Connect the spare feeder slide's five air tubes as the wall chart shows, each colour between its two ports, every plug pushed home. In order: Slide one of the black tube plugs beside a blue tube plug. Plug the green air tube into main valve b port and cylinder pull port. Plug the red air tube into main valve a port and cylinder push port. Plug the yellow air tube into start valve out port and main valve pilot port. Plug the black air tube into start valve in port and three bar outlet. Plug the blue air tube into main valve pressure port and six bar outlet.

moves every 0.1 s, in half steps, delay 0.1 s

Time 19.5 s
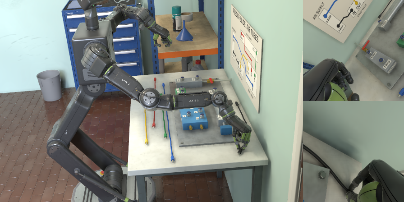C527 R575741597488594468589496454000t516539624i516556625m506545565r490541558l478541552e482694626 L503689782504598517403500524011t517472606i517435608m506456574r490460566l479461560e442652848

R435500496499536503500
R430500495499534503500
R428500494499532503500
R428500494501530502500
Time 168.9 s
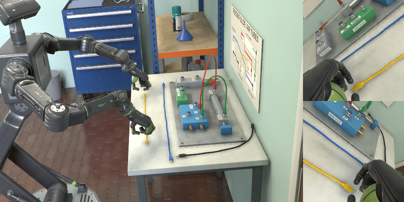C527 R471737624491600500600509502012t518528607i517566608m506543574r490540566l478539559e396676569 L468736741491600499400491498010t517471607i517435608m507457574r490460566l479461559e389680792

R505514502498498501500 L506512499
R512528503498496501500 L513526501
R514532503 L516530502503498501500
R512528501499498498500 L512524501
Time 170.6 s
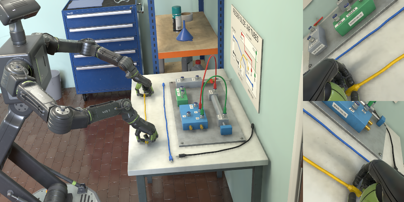C527 R474748625492600499600508504004t518533607i518560608m506543574r490540566l478539559e398680573 L472746741492600500400492497003t517467607i519440608m507457574r490460566l479461559e392684789

R497502499t500500499i500499499 Lt500499498i500502498m500500499r500499499l500500499
Rt500502498i500497498m500500498r500500498l501500498 Lt501496497i501504498m500500497r500500497l500500497
Rt501505498i501495498m500500497r500500497 Lt501495498
Rm500500497l501500497 Lt501495498i501505499m500500497r500500497l501500497
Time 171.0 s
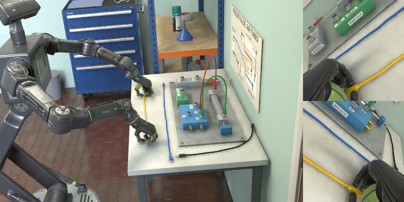C527 R474748625492600499600509504003t518533606i518559607m506544573r490540564l479539558e398681573 L472746741491600500400491497002t518467605i519442607m507457572r490460564l479461557e392684789

Rt501505498i501495499m500500497r500500497 Lt500495498m500500497r500500497
Rt500506498m500500497r500500497l501500498 Li500505498m500500497r500500497l501499498
Ri500495498m500500497l500500498 Lt500495498i500506498m500500497r500500497l500500498
Rm500500497r500501497l500500498 Lm500500497l500500498
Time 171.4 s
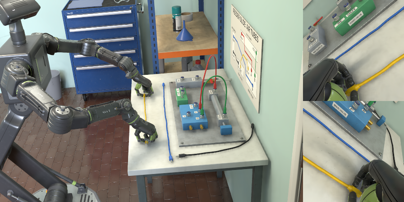C527 R474748625491600499600509504002t518534606i519558607m506544569r490540561l479539555e398681573 L472746741491600500400491497001t518466606i519442607m507457568r491460560l479460554e392684789

Lm500500497r499499497l500500498
Ri501494498m500500497r500501497l500501498
Lm500499498l500499499
Rm500500497r500501498l500501498
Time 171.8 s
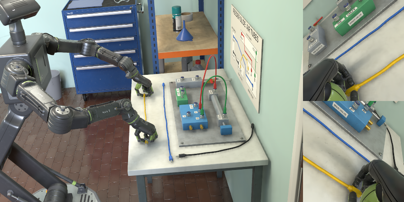C527 R474748625491600499600509504002t517534606i518558607m506544566r490541558l478540553e398681573 L472746741491600500400491497001t518466606i518442607m507457564r490459557l479460552e392684789

R496500500496500500500 L498500501504500500500
R496500502489498500500 L497500499512502501500m500499499r500498499l500499499
R498498501480498500500m500501499r500501499l500501499 L497498499520502502500
R496496502471498499500 L497498499529502501500
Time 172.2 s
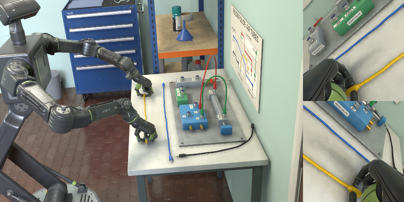C527 R474748625492599494600509505002t517534606i518557607m506544563r490542556l478541551e399680574 L472746741491599506400491498002t518466606i518442607m507455563r490458556l478459551e393684788

R496496502466498497500 L497496499533504501500
R497496503463496496500e531494537 L497496499536504502500
R497498503462496499500 L499498498538502501500
R499498503462498499500 L499498498538502501500
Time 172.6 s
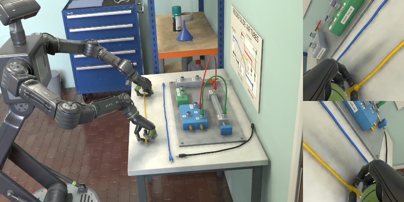C527 R474747624493595469600508505003t517534606i518558608m506545563r490543556l478542551e404680579 L472745742491595530400491498002t518466606i518442608m507455563r490458556l478458551e398683783

R497498503463498496500 L497498499538504501500
R497498503463498496500 L497500499538504501500
R496500502462498497500 L497500499538504501500e529498457
R498500501462496499500 L499500498537502499500
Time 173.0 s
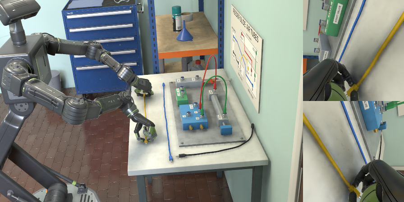C527 R474746623496583444600508504003t517534606i518558608m506545563r490543556l478542551e409680588 L472745743492583555400492497002t518466606i518442608m507455563r490458556l478458551e403684775

R498500501464496498500 L500500500537502499500
R498502501468498497500 L497500499533504501500
R496502502475498498500 L498502501527502501500
R496500502480498498500 L498502501522502499500
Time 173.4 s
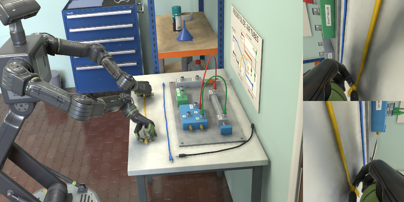C527 R475746623499566425600507504003t517534607i518558608m506545563r490543556l478542551e413681597 L472744743493566574400493497002t518466606i518442608m507455563r490458556l478458551e408684766

R497500499485498500500 L496500502515502500500
hold
L498500501
hold
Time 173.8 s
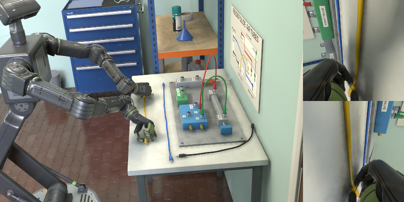C527 R474746623500560420600507505003t517534607i518557608m506545563r490543556l478542551e414682601 L472744743494560580400493497002t518466606i518442608m507455563r490458556l478458551e409685763

hold
hold
hold
hold
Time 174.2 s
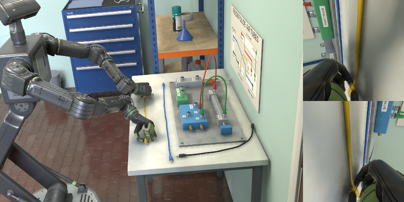C527 R474746623500560420600507505003t517534607i518557608m506545563r490543556l478542551e414682601 L472744743494560580400493497002t518466606i518442608m507455563r490458556l478458551e409685763

hold
hold
hold
hold
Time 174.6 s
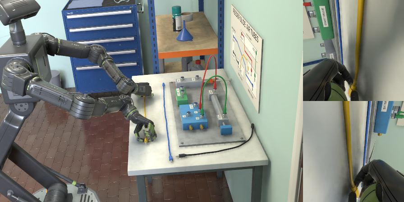C527 R474746623500560420600507505003t518534606i518557608m506545563r490543556l478542551e414682601 L472744743494560580400493497002t518466606i518442608m507455563r490458556l478458551e409685763

hold
hold
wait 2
Rt502511495i502491495m500500501r500500501l501500501 Lt501490495i502510494m500500501r500500501l500500501
Rt502517491i503485491 Lt501484491i503515490
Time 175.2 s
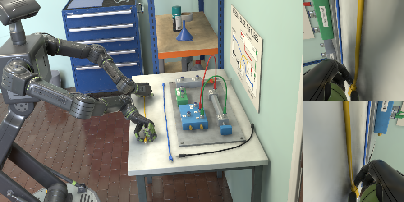C527 R474746623500560420600507505003t518534606i518557608m506545563r490543556l478542551e414682601 L472744743494560580400493497002t518466606i518442608m507455563r490458556l478458551e409685763

Rt502518490i503484490 Lt502482490i504516489r500499500
R498498501502502499500t502518489i503483489r499500499 L498498501498500501500i504517489l501500499
R498486501508506494500m500500499l500500499 L497486499492500501500m500500499
R498470501517510488500e498486481 L497472499481502502500
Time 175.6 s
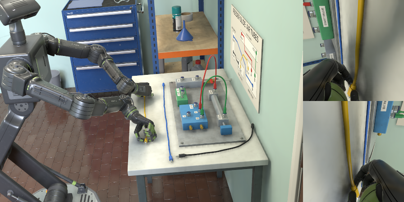C527 R474746623499560420600507504002t518535606i519557608m506545564r490543557l478542552e414682600 L472744743494560580400493498001t518465606i518443607m507455564r490457557l478458552e409685763

R500454504527516482500e498480475 L500460496469504503500
R500448504535522476500e493484470 L500454491460504504500
R501448506541524473500e490490467 L501452487454504505500
R501452506543526473500e488494468 L504454483450504506500
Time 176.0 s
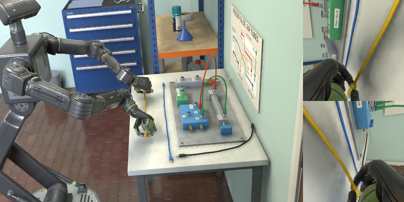C527 R475738624500574433600494493001t519535606i519557608m506545563r489542556l478542551e413679595 L472738742494575565401490502001t519465606i518443608m507455563r490457556l479458551e406680771

R501456506543526473500 L505456481450506506500
R501458506543526473500 L506458478450506506500e480482535
R501460506542528471500 L508462473449506507500
R501462508542528471500 L511462465450506506500
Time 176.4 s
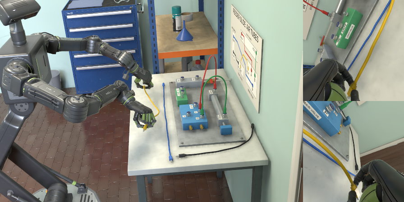C527 R475730627507591460593480470001t519535606i519557608m506545563r489542556l478542551e410678588 L473729736491594534401487511001t519465606i518443608m507455563r490457556l479458551e402676780

R502464510542528471500 L514466457450508506500
R502466510542528471500 L516468452449508507500
R502468510542528471500 L518470451449508507500
R503470512542528471500t501517491r500501500e490512491 L517470449450508506500
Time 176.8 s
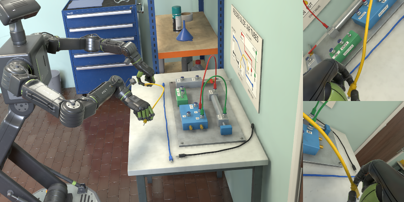C527 R477722630522597487579475444001t519535606i519557608m506545563r489542556l478542551e406681584 L476722726486599498403487522001t519465606i518443608m507455563r490457556l479458551e401677782

R503474512540528472500 L518476442450508506500
R506482513540528472500 L520484437450508506500
R507494516539528470500 L520494430451508508500
R509502516539528470500i504482488 L521500428454508509500
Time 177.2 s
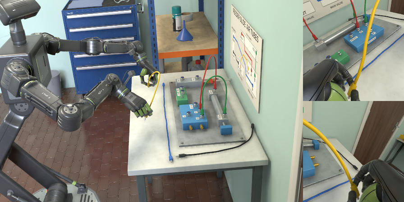C527 R479717634543590510559481422001t519535606i519557608m506545563r490543556l478542551e404685583 L480717712479591463406491532001t519465606i518443608m507455563r490457556l479458551e402681778

R509504516536528473500 L518504431458508508500
R506504515531524476500 L516504441466508506500
R503504512522518481500 L510504454474506505500t500483491i504518488r500500499
R502502510516514486500 L506502465479504503500
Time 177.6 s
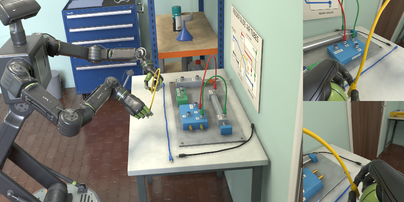C527 R482717638563575522540494408001t519535606i518557608m506545563r490543556l478542551e402692586 L484717696470573439409496540001t519465606i518443608m507455563r490457556l479458551e406688765

R502498504509508492500e501504506 L501500482487502501500
R499498503
hold
L498498501
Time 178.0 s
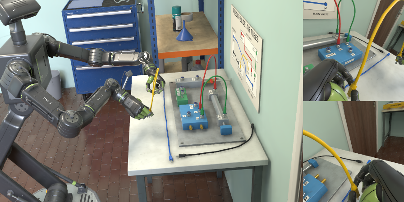C527 R483717639569568523533499406001t519535606i518557608m506545563r490543556l478542551e402694588 L485718691467566433410499543001t519465606i518443608m507455563r490457556l479458551e408690760

hold
hold
B505505500
B515512499
B526521498
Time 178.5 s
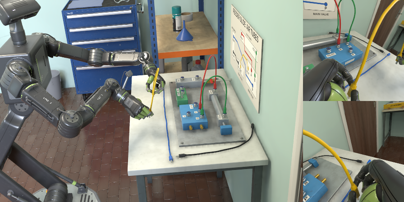C527 R483717639569568524533499406001t519535606i518557608m506545563r490543556l478542551e402694589 L485717691467567433410499543001t519465606i518443608m507455563r490457556l479458551e408690761

B534528497
Rt500516491i504482487 B541534497
B546538497
B548539497
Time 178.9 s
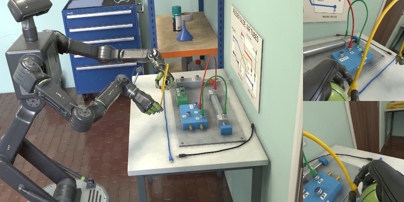C527 R497717651569568523533499406001t519535606i518557608m506545563r490543556l478542551e415694600 L500718702467566433410499543001t519465606i518443608m507455563r490457556l479458551e423690771

L495496498 B547539497
B544536497
B539532497
B531525498
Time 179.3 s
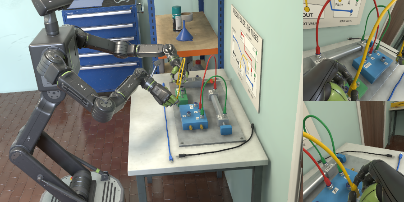C527 R517717666569569522532499405001t518535606i519557608m506545563r490543556l478542551e434694616 L520718718466566433410499544001t519465606i518443608m507455563r490457556l479458551e443690788

B521518499
Lt499484491i504518487 B511509499
hold
hold
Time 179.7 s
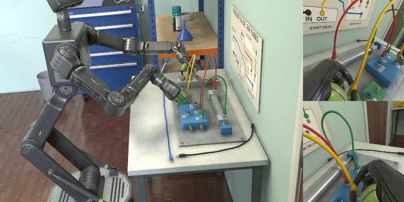C527 R527717674569569522531498405001t518535606i519557608m506545563r490543556l478542551e444694624 L530718726466566433411499545001t519465606i518443608m507455563r490457556l479458551e453690797

hold
hold
hold
hold
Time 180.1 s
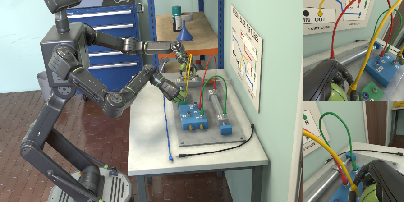C527 R526717673570568522531499405001t518535606i519557608m506545563r490543556l478542551e444694624 L529718725466567434411499545001t518465606i519443608m507455563r490457556l479458551e453690796

hold
hold
hold
hold
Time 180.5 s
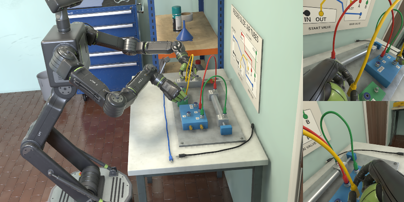C527 R526717673570568522531499405001t518535606i519557608m506545563r490543556l478542551e444694624 L530718725466566434411499545001t518465606i519443608m507455563r490457556l479458551e454690796

hold
R516502512497500493500 L489498485493500499500
R532506523496498486500 L480498469484500498500
R539508529495498483500t500516492i504481486 L476500460480500500500
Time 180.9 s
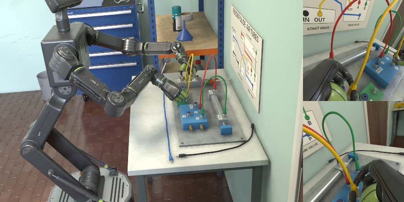C527 R529718675572566521532496405001t518535606i519557608m506545563r490543556l478542551e444695625 L528718723466564431411501545001t518465606i519443608m507455563r490457556l479458551e453691796

R541508528495498483500 L476498460481500497500
R535510524496498486500 L478502464486500497500
R524510516497500493500 L484508474491500500500
R511506506498500496500 L489506485
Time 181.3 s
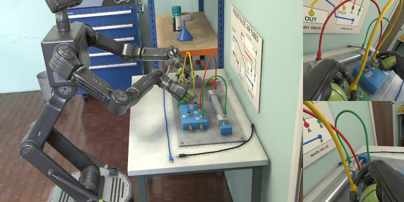C527 R538720681578559520532490406001t518535606i519557608m506545563r490543556l478542551e447697632 L524718715467556424411507544001t518465606i519443608m507455563r490457556l479458551e450697794

R503500501
hold
L498496501
L498498501
R498502501 L498502501t500484492i504518486
